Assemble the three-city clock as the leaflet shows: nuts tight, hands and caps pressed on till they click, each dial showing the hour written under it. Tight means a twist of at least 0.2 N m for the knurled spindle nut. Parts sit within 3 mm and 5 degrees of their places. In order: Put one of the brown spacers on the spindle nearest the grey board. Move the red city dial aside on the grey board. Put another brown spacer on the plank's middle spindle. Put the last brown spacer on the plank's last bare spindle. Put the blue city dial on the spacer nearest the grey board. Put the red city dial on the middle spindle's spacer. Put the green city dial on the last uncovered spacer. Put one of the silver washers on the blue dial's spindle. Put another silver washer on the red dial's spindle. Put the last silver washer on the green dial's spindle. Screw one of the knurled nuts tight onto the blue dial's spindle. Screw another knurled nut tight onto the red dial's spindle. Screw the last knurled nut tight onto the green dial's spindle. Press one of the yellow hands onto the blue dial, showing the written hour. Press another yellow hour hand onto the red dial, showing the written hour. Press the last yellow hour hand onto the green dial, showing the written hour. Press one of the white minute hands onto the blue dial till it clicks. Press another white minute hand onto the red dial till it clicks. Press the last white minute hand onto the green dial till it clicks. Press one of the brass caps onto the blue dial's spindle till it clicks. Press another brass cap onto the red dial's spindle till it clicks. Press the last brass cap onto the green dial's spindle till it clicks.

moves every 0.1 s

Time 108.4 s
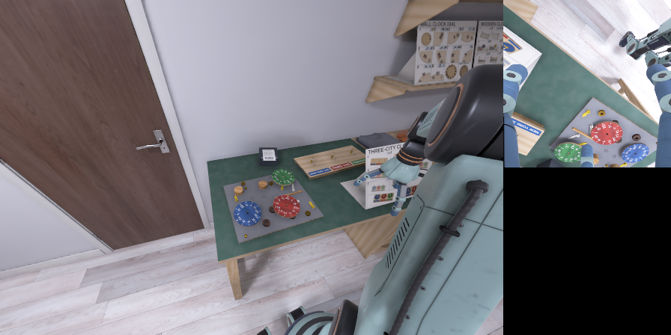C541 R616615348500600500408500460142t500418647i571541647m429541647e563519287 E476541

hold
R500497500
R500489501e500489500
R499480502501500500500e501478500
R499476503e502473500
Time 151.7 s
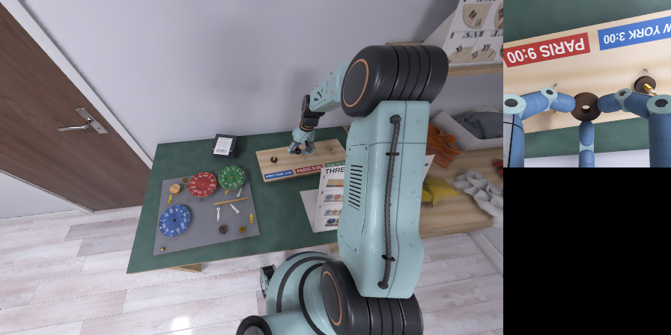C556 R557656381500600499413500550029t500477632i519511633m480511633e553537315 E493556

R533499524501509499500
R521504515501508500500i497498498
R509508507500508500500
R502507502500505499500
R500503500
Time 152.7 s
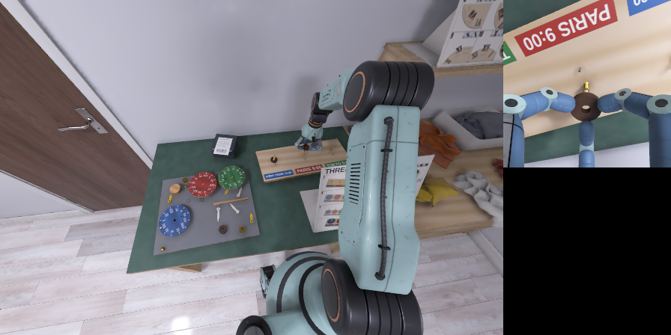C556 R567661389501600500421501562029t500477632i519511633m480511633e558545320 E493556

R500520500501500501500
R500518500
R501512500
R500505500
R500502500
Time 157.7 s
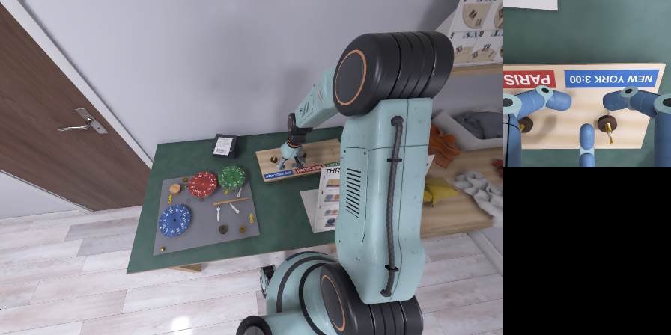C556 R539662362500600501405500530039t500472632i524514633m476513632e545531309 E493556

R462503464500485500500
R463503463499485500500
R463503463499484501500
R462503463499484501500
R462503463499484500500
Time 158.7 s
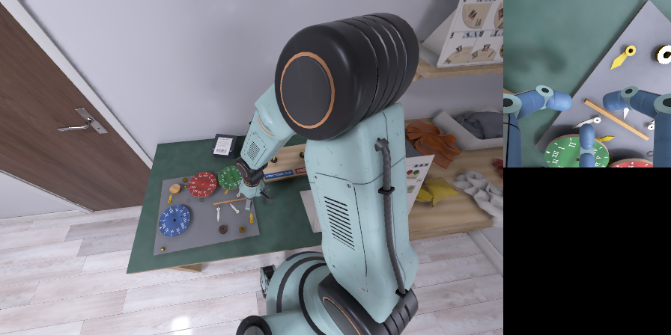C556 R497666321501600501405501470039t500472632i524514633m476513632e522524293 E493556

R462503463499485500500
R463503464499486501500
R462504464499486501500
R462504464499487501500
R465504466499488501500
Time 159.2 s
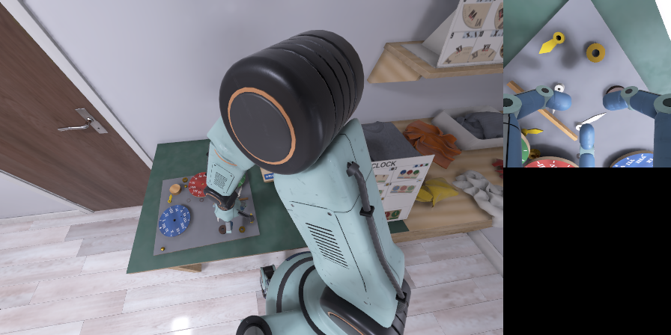C556 R477667301501600500416501446039t500472632i524514633m476514632e508525284 E493556

R470506471500489500500
R479508480500490500500
R489510490499491501500
R497509497499494501500
hold
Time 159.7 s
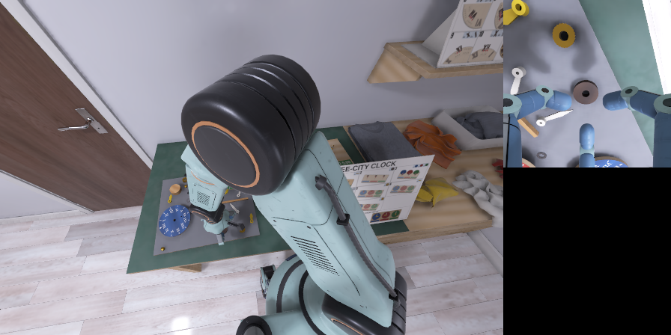C556 R469672293501600500425501434039t500472632i524514633m476514632e500528280 E493556

hold
hold
R501504501
R501509502
R501514501
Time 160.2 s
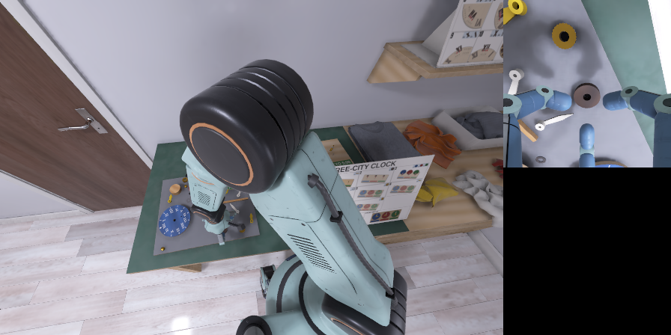C556 R469674294500600500425500434039t500472632i524514633m476514632e499530281 E493556

R501518501500499500500
R500516501
R500510500
R500504500
hold
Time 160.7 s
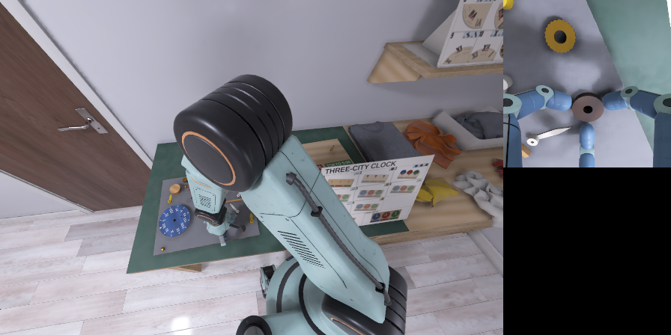C556 R469680294500600500426500433039t500472632i524514633m476514632e495535284 E493556

hold
Rt500507500i495497500m504498500
hold
Rm504498500
Rt500503500i495497500m504498500
Rt500497500i499499500m501500500
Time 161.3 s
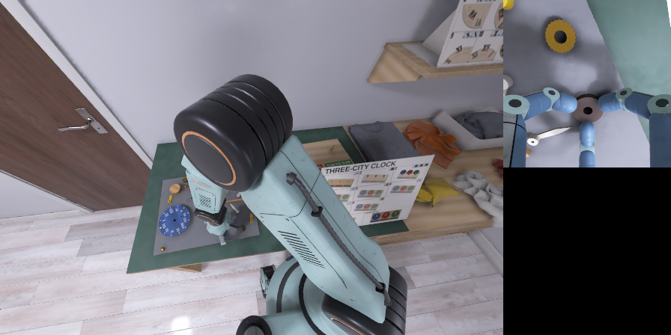C556 R469680294500600500426500433029t500479633i520511634m480512633e495535284 E493556

R500501500t500500499i496498498m503498498
Rt500500499
Rt500501499i496498497m503498498
hold
hold
R500495500i497499498
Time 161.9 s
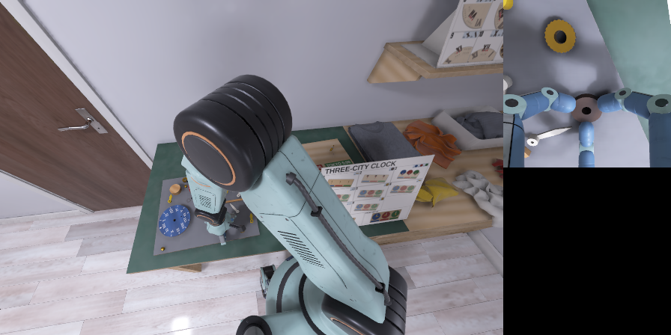C556 R469680294500600500426500433029t500477632i519510633m480511632e495535284 E493556

R502488501
R510483507500502500500
R520481515500505500500
R532484524500507500500
R539490529500508500500
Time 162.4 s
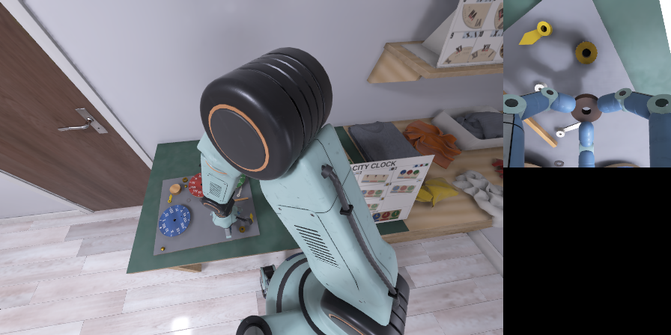C556 R478672300500600500422500438029t500477632i519510632m480511632e505528285 E493556

R543493532500509500500m504499499
R543494532500510500500
R543494532500511499500m504499498
R543494533500511499500
R543494533501512499500t500502499
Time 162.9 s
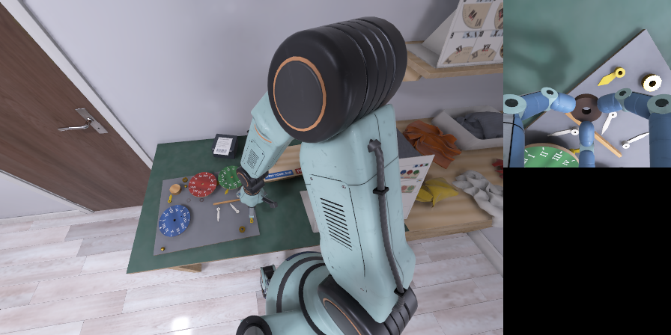C556 R502669318499600499411499454029t500477632i519511632m480511632e522524294 E493556

R543495533501513499500
R544495533500513499500i498498499
R544494532500513499500
R543494533501514499500
R543495533501514499500
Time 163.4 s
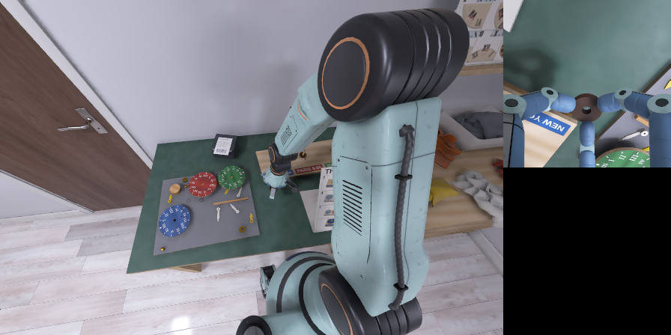C556 R526665336499600500403499478029t500477632i519510632m480511632e537524299 E493556

R544495533500514499500
R544494533500514500500
R543494533501514500500
R543494533501515499500
R543495532500515499500
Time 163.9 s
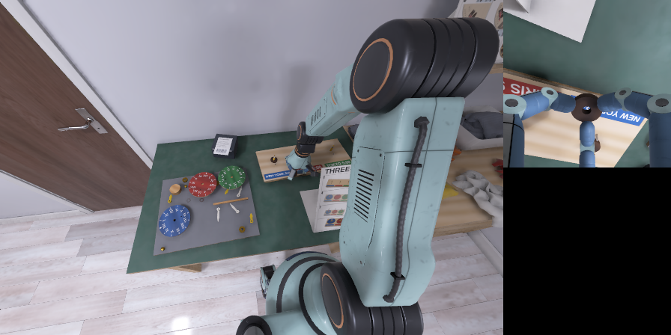C556 R550662354499600500400499505029t500477632i519510633m481511632e550527305 E493556

R544495533500514499500
R543495533500513499500
R543494533500513499500
R543494532501513499500
R543495532501513500500
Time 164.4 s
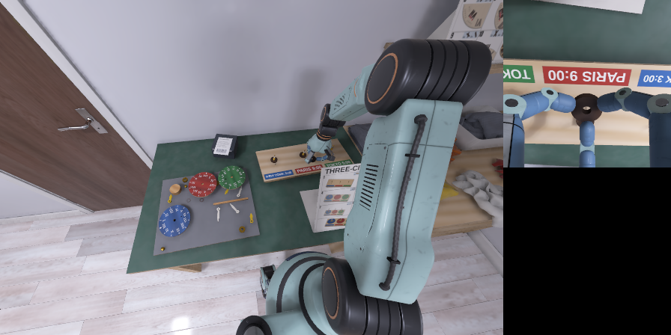C556 R574659372500600500405500530029t500477632i519510633m481511632e562535311 E493556

R543495532501513500500
R543494532500512499500
R543494532500511499500i497499499m502498499
R542495532501510500500
R538498529501509500500
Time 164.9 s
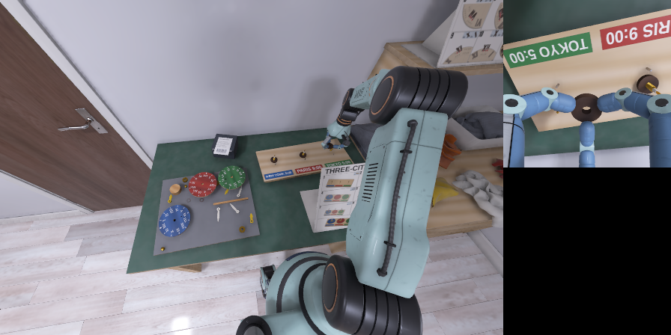C556 R598656389499600500414500551029t500477632i519510633m480511632e574548319 E493556

R532501524501509499500
R519506514501508499500
R507509505500507500500
R501506501
R500502500501501499500
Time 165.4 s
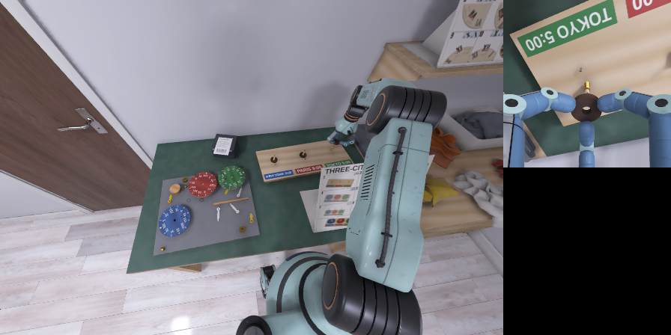C556 R607659396499600500421500562029t500477632i519511633m480511632e579558323 E493556

hold
hold
R499504500
R499509500
R499516500
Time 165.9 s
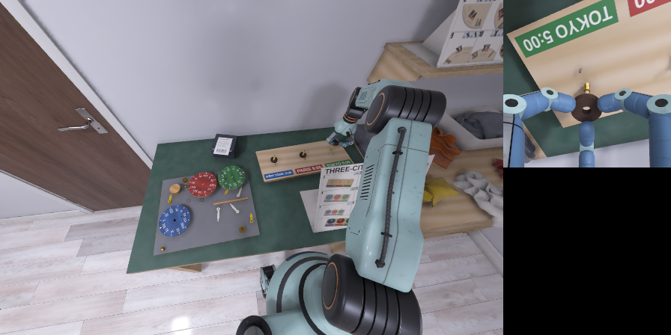C556 R607661396500600500422500562029t500477632i519511633m480511632e579558323 E493556

R499520500
R500517501
R500511501
R500506500
hold
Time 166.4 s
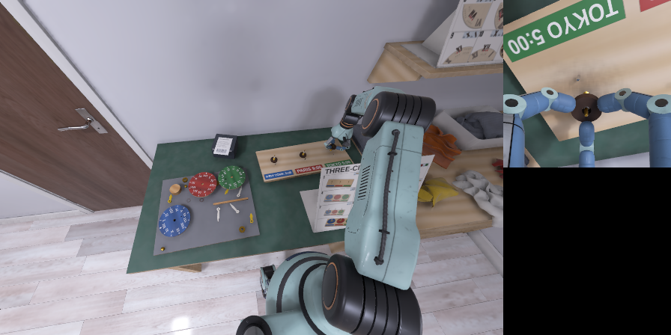C556 R607668396500600500421500562029t500477632i519511633m480511632e579563325 E493556

hold
hold
R500501500499500501500
R500503500
R500505500500500500500
R500506500
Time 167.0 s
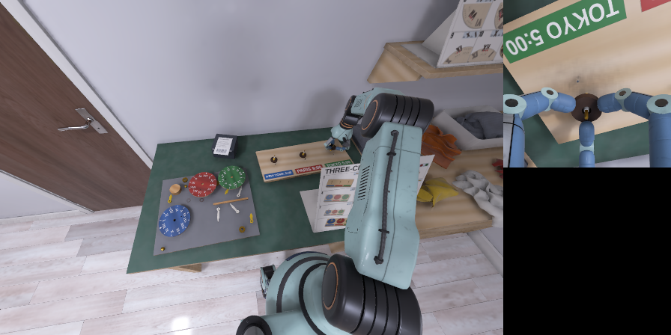C556 R607669396500600500421500562029t500477632i519511633m480511632e579564325 E493556

R500506500
R500506500
R500505500i499498499
R500505500
R500505500
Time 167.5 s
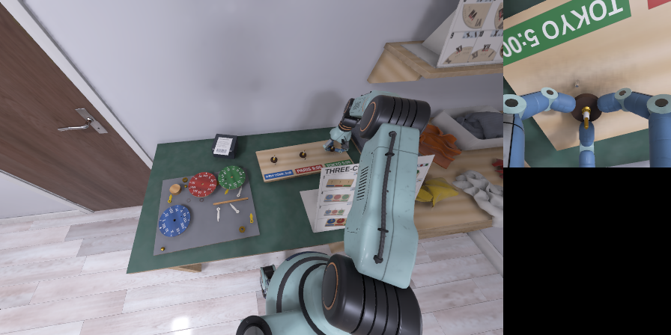C556 R607672396500600500421500562029t500477632i519510633m480511632e580565326 E493556

R500506500
R500506500
R500505500
R500504500
hold
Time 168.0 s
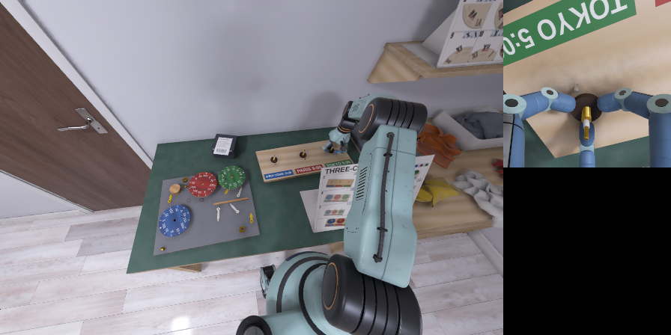C556 R607675396500600500421500562029t500477632i519510633m480511632e580567327 E493556

hold
Rm501498499
Rt500501500i499500500m501499500
Rt500499500i501501500m499501500
Rt500496500i503502500m497502500
Rt500494500i505503500m495503500
Rt500491504i514508509m486508510
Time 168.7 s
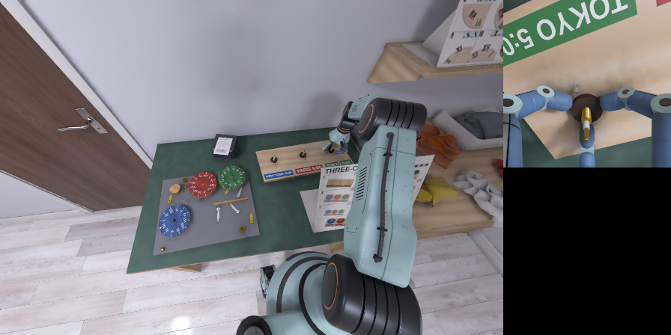C556 R607675396500600500421500562038t500472632i523512633m477513633e580567327 E493556

Rt500484512i521513514m479512514
Rt500470513i526516511m474515511
Rt500466509i537523506m464521506
Rt500462503i543525499m458524499
Rt500465499i537522494m465520493
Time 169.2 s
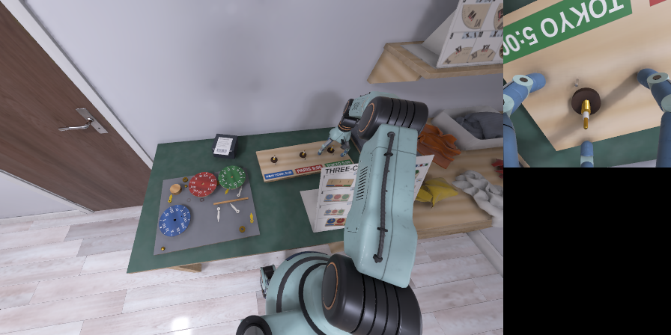C556 R607673397501600500421501562138t500432648i570540646m429541646e580566327 E493556

Rt500470495i518511494m490506498
Rt500480493i499499501m504498502
Ri492495504m508496504
Rt500498499i490494505m506497503
Rt500504502i489494506m507496503
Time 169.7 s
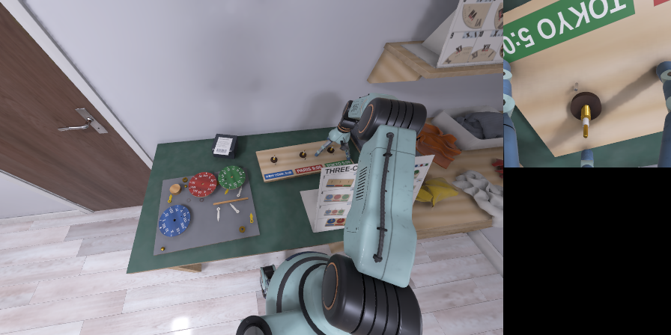C556 R607675397500600500421500562142t500404641i578545643m424544644e580567327 E493556

R500501499t500508504i489493506
R500497499t500510505i488493506m508495504
R500491499t500510504i489493505m508495504
R498479499500498499500t500508503i492495503
R493469497500495500500i499500500m501499500
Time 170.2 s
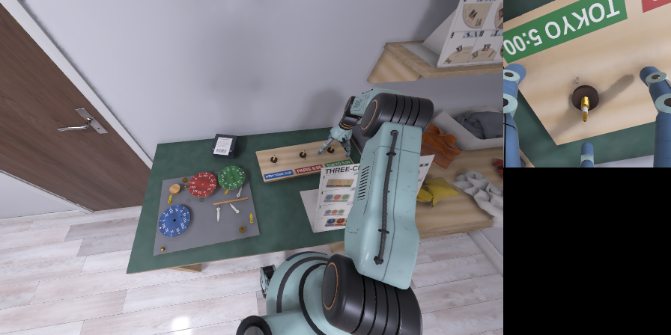C556 R606668396500600500420500560141t500417647i565537649m433539648e579563325 E493556

R476472492500493500500i505503498m497501499
R459481487500492500500
R451490484499492500500m497502499
R450497483499491500500i502501499
R450501483500490500500
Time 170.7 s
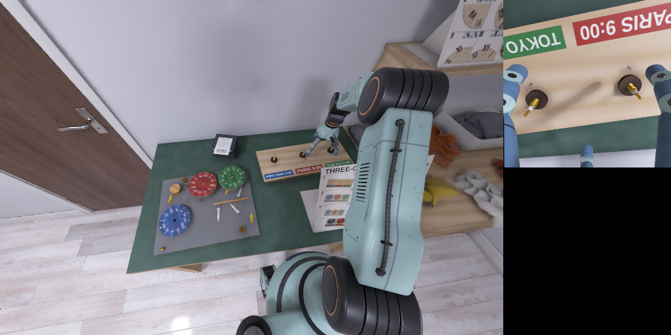C556 R583661388500600500411500546142t500418647i570541647m429541647e568547320 E493556

R449502483500489500500
R448501483499488500500
R448501484499488501500
R449501484500488501500
R449502483500487501500
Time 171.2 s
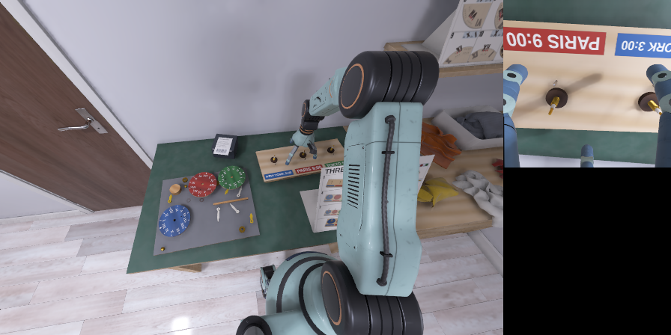C556 R554661379500600500403500525142t500418647i571541647m429541647e553539316 E493556

R450501483499487500500
R449501483499486500500
R448501484500486501500
R448502483500486501500
R449501483500485500500
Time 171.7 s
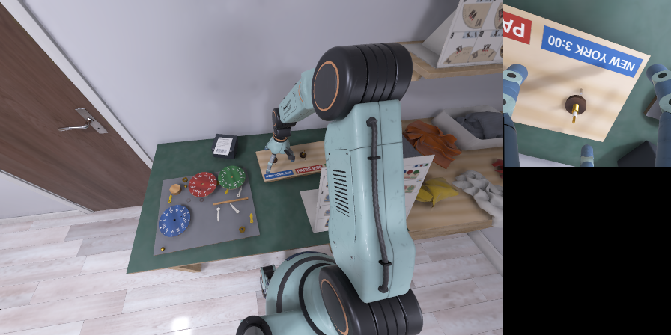C556 R526662370500600500400500498142t500418647i571541647m429541647e539536312 E493556

R449501483500485500500
R450501481499485501500
R451501479499485501500
R452501476500485501500
R453501473500485501500
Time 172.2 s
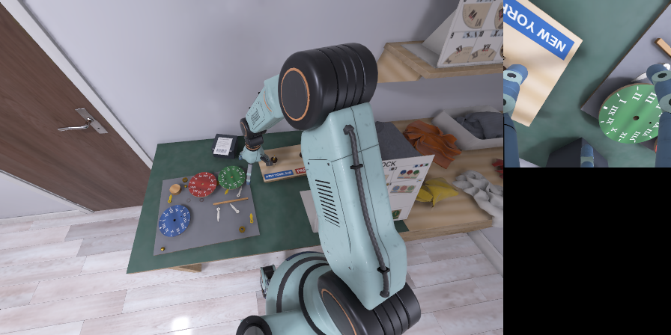C556 R498663358500600500405500470142t500418647i571541647m429541647e525534307 E493556

R455502471500485500500
R456502471500486500500
R456501470499486501500
R456501470499485501500
R456501470500486500500
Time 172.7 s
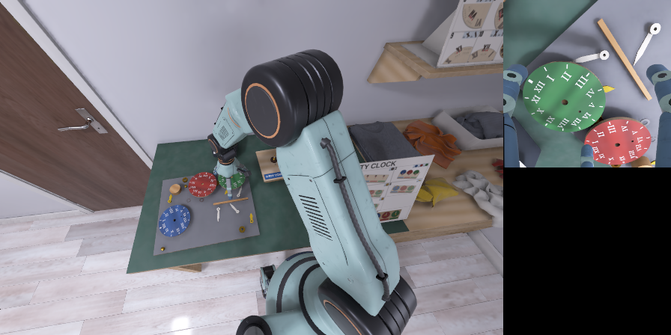C556 R473663342500600500417500444142t500418647i571541647m429541647e512534300 E493556

R455501469500486500500
R455501470500486501500
R455501470499487501500
R455501470499487501500
R455502470500487501500
